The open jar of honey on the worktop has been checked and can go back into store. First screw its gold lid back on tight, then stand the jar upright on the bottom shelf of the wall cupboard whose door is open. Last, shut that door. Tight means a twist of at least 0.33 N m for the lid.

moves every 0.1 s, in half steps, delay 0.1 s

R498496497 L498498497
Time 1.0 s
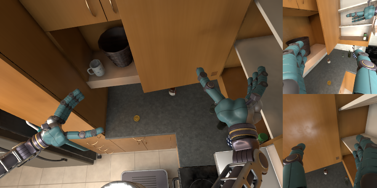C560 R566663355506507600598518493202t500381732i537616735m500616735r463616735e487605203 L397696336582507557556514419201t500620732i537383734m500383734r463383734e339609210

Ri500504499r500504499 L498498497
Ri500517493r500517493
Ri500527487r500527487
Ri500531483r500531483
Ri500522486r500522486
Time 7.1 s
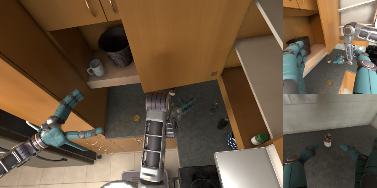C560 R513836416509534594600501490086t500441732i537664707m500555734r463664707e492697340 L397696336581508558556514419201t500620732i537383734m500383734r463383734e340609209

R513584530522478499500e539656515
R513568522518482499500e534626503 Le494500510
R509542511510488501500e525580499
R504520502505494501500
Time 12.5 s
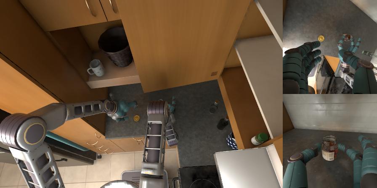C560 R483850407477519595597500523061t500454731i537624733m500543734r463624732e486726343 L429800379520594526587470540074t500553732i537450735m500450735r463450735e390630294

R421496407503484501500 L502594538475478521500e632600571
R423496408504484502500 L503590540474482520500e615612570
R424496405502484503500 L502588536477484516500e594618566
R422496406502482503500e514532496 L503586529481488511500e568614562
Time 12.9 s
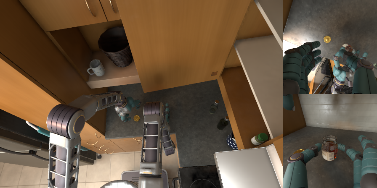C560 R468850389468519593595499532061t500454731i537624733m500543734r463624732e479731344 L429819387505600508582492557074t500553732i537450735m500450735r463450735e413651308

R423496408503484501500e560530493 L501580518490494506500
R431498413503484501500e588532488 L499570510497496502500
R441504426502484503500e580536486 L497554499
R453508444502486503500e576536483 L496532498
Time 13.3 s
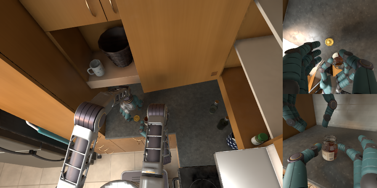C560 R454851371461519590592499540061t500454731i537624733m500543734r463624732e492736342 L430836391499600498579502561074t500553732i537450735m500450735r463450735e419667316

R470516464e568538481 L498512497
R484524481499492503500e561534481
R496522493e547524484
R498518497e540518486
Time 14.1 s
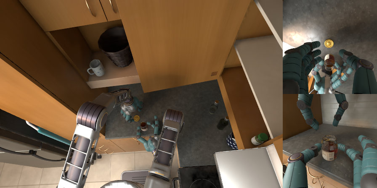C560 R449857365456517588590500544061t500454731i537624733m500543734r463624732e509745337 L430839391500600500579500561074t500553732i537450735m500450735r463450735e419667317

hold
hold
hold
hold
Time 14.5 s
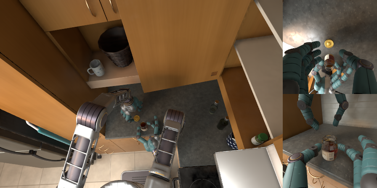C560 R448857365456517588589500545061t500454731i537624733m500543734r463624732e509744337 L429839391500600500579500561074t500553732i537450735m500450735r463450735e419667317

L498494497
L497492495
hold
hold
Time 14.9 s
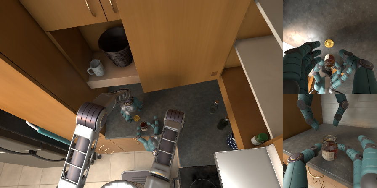C560 R448857365456517588589500545061t500454731i537624733m500543734r463624732e509744337 L429838390500600500579500561074t500553732i537450735m500450735r463450735e419667316

hold
L499510498
L496524498
L495548496
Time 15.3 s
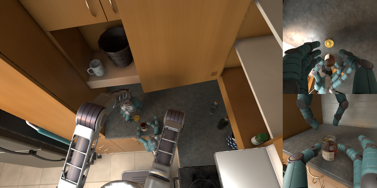C560 R448857365456517588589500545061t500454731i537624733m500543734r463624732e509744337 L430840390500600500579500561074t500553732i537450735m500450735r463450735e419669317

L496564498
L495578496
L495580496
L495568496
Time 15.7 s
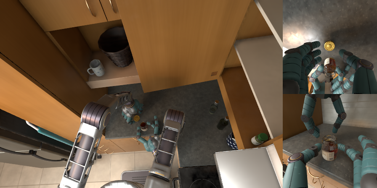C560 R448857365456517588589500545061t500454731i537624733m500543734r463624732e509744337 L429854390500600499579501561074t500553732i537450735m500450735r463450735e420680322

L498552497
L498532497
L497520499
L499508498
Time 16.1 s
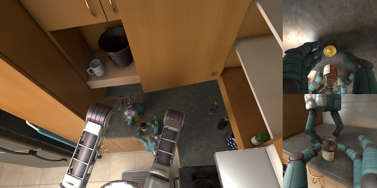C560 R448857365456517588589500545061t500454731i537624733m500543734r463624732e509744337 L429864390500600499579500561074t500553732i537450735m500450735r463450735e420686325

hold
hold
Lt500497500i500503500m500503500r500503500
L498502497t500495500i500505500m500505500r500505500
hold
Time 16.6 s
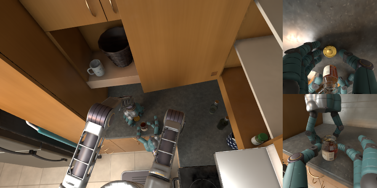C560 R448857365456517588589500545061t500454731i537624733m500543734r463624732e509744337 L429864390500600500579500561072t500552732i537452734m500451735r463452735e421686325

Lt500495500i500505500m500505500r500505500
L499502498t500495500i500505500m500505500r500505500
Lt500495500i500505500m500505500r500505500
Lt500495500i500505500m500505500r500505500
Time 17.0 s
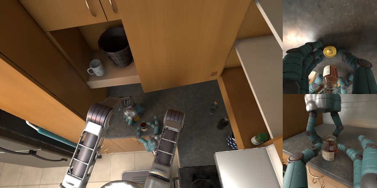C560 R448857365456517588589500545061t500454731i537624733m500543734r463624732e509744337 L429864390500600500579500561062t500547732i537457734m500456734r463457735e421686325

Lt500495500i500505500m500505500r500505500
Lt500495500i500505500m500505500r500505500
Lt500495500i500505500m500505500r500505500
Lt500499500i500504500m500501500r500505500
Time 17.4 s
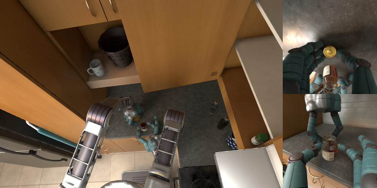C560 R448857365456517588589500545061t500454731i537624733m500543734r463624732e509744337 L429864390500600500579500561056t500543732i537463734m500459735r463463734e420686325

Li500504500r500505500
L498502497t500501500i500504500r500505500
Li500504500r500505500
Li500504500r500505500
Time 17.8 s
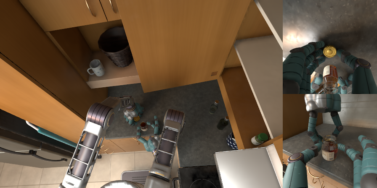C560 R448857365456517588589500545061t500454731i537624733m500543734r463624732e509744337 L429864390500600500579500561056t500544732i537468734m500459734r463469734e420686325

Li500504500r500505500
Li500504500r500505500
Li500504500r500505500
Li500504500r500505500
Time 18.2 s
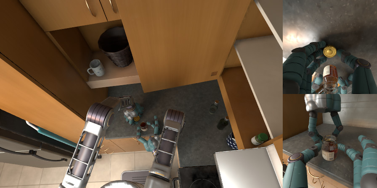C560 R448857365456517588589500545061t500454731i537624733m500543734r463624732e509744337 L429864390500600500579500561056t500544732i537473734m500459734r463475734e420686325

Li500504500r500505500
Li500504500r500505500
Li500504500r500505500
Li500504500r500505500
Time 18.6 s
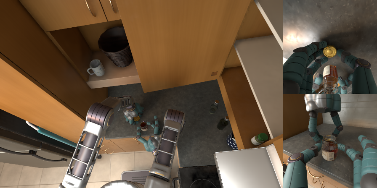C560 R448857365456517588589500545061t500454731i537624733m500543734r463624732e509744337 L429864390500600500579500561056t500544732i537477734m500459734r463481735e420686325

Li500504500r500505500
Li500504500r500505500
Li500504500r500505500
Li500504500r500506500
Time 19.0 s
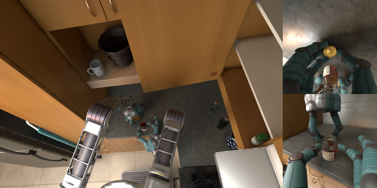C560 R448857365456517588589500545061t500454731i537624733m500543734r463624732e509744337 L428864390500600500579500561057t500545732i537482734m500459734r463485735e420686325

Li500505500r500501499
Li500505500
Li500505500m500499500
Li500506500r500501500
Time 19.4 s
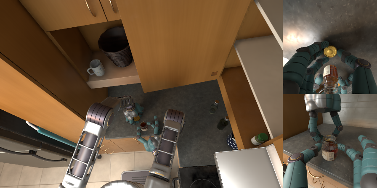C560 R448857365456517588589500545061t500454731i537624733m500543734r463624732e509744337 L428864390500600500579500561057t500545732i537484735m500459734r463485735e420686325

Lr500501500
Lt500498499i500502499m500501500
Lt500494499i500503498m500503500r500502499
Lt500491497i500505497m500504499r500504498
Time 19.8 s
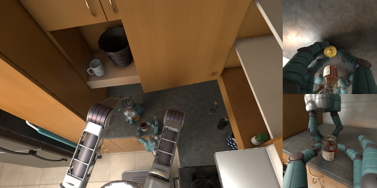C560 R448857365456517588589500545061t500454731i537624733m500543734r463624732e509744337 L428864390500600500579500561056t500545732i537485735m500460734r463485735e421686324

Lt500490498m500504499
hold
hold
L498498497
L498492497
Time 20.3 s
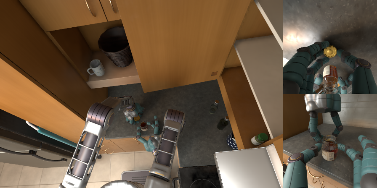C560 R448857365456517588589500545061t500454731i537624733m500543734r463624732e509744337 L429864390500600500579500561054t500543732i537486734m500461734r463486734e420686325

L498480497
L498464497
L499444498
L499430498
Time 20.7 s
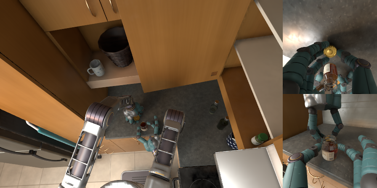C560 R448857365456517588589500545061t500454731i537624733m500543734r463624732e509744337 L429859390500600500579499561054t500543732i537486734m500461734r463486734e420681323

L499416498
L501412495
L510418485e501450474
L522436471e510460473
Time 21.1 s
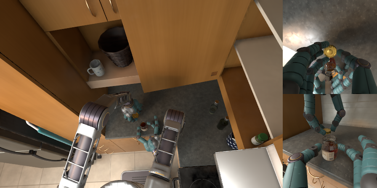C560 R448857365456517588589500545061t500454731i537624733m500543734r463624732e509744337 L429842389501600501579499561054t500543732i537486734m500461734r463486734e419668317

L539458456e527470471
L552478442e540482470
L563490433e548488467
L567496428e550492466
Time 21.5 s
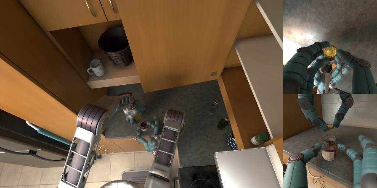C560 R448857365456517588589500545061t500454731i537624733m500543734r463624732e509744337 L439837379501600501579499561054t500543732i537486734m500461734r463486734e425661310

L566498427e549492465
L564498428e547494466
L555498436e540496470
L548496447498502501500e534498475
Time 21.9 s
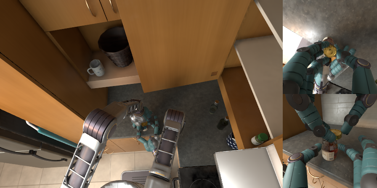C560 R448857365456517588589500545061t500454731i537624733m500543734r463624732e509744337 L453837365500600501579499561054t500543732i537486734m500461734r463486734e435658302

L530496464
L517496478
L506498490
hold
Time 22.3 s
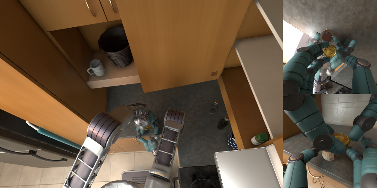C560 R448857365456517588589500545061t500454731i537624733m500543734r463624732e509744337 L458837360499600500579500561054t500543732i537486734m500461734r463486734e439658298

hold
hold
L494496501
L486496508
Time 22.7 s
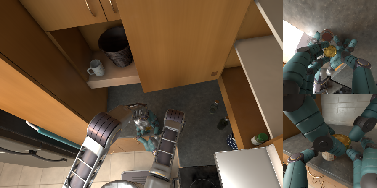C560 R448857365456517588589500545061t500454731i537624733m500543734r463624732e509744337 L457837360500600500579500561054t500543732i537486734m500461734r463486734e438658299

L474498515
L465500523
L458502527
L458502527
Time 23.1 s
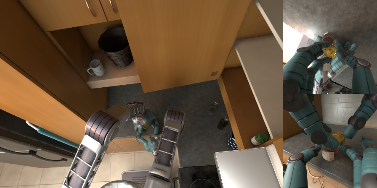C560 R448857365456517588589500545061t500454731i537624733m500543734r463624732e509744337 L451837365500600500580501561054t500543732i537486734m500461734r463486734e434659302

L466504522
L478504513502498499500
L489502504
L496500500
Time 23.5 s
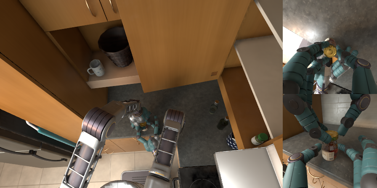C560 R448857365456517588589500545061t500454731i537624733m500543734r463624732e509744337 L447839368500600500579500561054t500543732i537486734m500461734r463486734e431660305

hold
hold
hold
L498498497
L498500497
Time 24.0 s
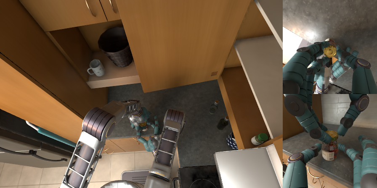C560 R448857365456517588589500545061t500454731i537624733m500543734r463624732e509744337 L447839368500600500579500561054t500543732i537486734m500461734r463486734e431660305

L498506497
L496510498
L496512498
L498512497
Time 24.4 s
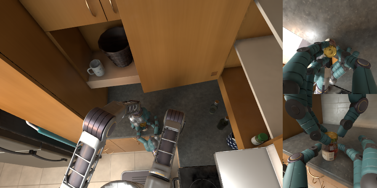C560 R448857365456517588589500545061t500454731i537624733m500543734r463624732e509744337 L446841368500600500579500561054t500543732i537486734m500461734r463486734e432661306

L498510497
L498508497
hold
L497506499
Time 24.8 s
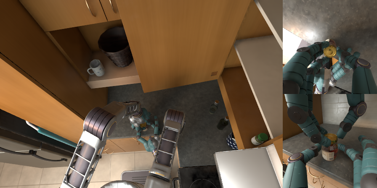C560 R448857365456517588589500545061t500454731i537624733m500543734r463624732e509744337 L446842368500600500579499561054t500543731i537486734m500460734r463486734e431662307

hold
hold
L496506498500544500500t500485496i500508498m500508498r500507498
L496506498500586500500t500476493i500513496m500513497r500512496
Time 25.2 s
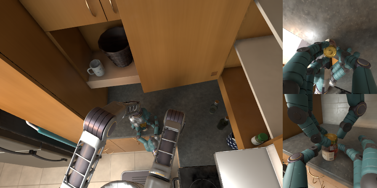C560 R449857365456517588589500545061t500454731i537624733m500543734r463624732e509744337 L447842368501600501584499554053t500542731i537486734m500461734r463486734e430662308

L495506499498608501500t500473491i500515494m500515496r500513495
L495506499499608503500t500473491e450512534
L495508499500608500500i500512495
L495508499500608500500i500510496m500515496r500513495
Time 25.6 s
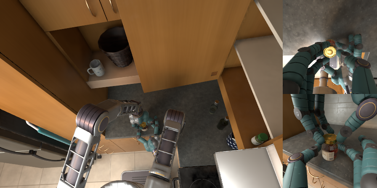C560 R449857365456517588589500545061t500454731i537624733m500543734r463624732e509744337 L447842368500600501598500481051t500541731i537490733m500461734r463487734e420661313

L493508500500608500500
L496508500500608500500
L496508500500608500500
L494508501500608500500
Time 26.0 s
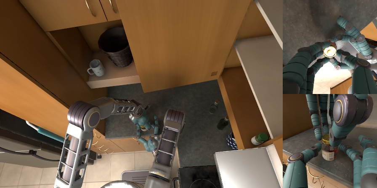C560 R449857365456517588589500545061t500454731i537624733m500543734r463624732e509744337 L447843368500600500558500419051t500541731i537490733m500461734r463487734e410662318

L496508500501608502500
L497508502501608502500
L497508502500608500500
L497508502500608500500
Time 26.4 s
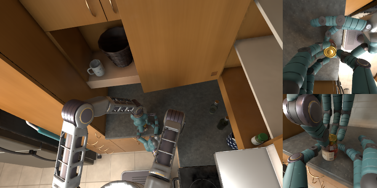C560 R449857365456517588589500545061t500454731i537624733m500543734r463624732e509744337 L447843368499600500486499401051t500541731i537490733m500461734r463488734e400665322

L497508502502608499500e441534530
L497508502502608499500e443536529
L497508502501608497500e446536527
L497508502501608497500e451536524
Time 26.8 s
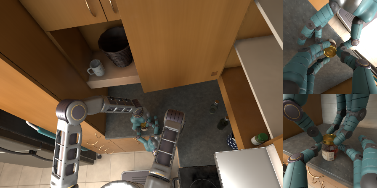C560 R449857365456517588589500545061t500454731i537624733m500543734r463624732e509744337 L447843368499600500421499438051t500541731i537490733m500461734r463488734e390670326

L498508501502608499500e453538523
L498508501502608499500e455540522
Rm500458487 L498508501501608497500i500511495m500514497
L498508501501604497500
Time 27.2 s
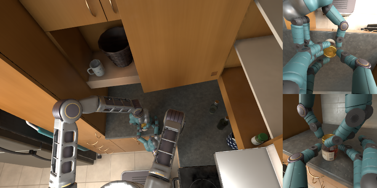C560 R449857365456517588589500545061t500454731i537624733m500543734r463624732e509744337 L447843368499600500400499510051t500541731i537490733m500461734r463488733e381675330

L497508499501588497500
L497508499500568500500
L498508501500558500500
L498508501500556500500
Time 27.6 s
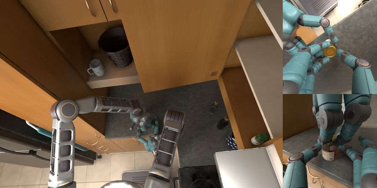C560 R449857365456517588589500545061t500454731i537624733m500543734r463624732e509744337 L447843368499600500419499559051t500540730i537489733m500461734r463488733e376679331

L497508499501556497500
L496508498499556498500
L496508498499558498500i500514494r500510495
L498510497499554498500e478534510
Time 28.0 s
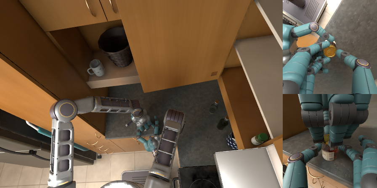C560 R449857365457517588590500544061t500454731i537624733m500543734r463624732e510744337 L447843368499600500447499585049t500538730i537488733m500461734r463493731e372681332

L496512498499536498500t500480494i500511496m500512497r500505498e483530510
L498516497499516498500t500487497i500506499r500502500e493526508
Lt500495500i500505499m500510498r500499501e495522507
R500502496500498500500
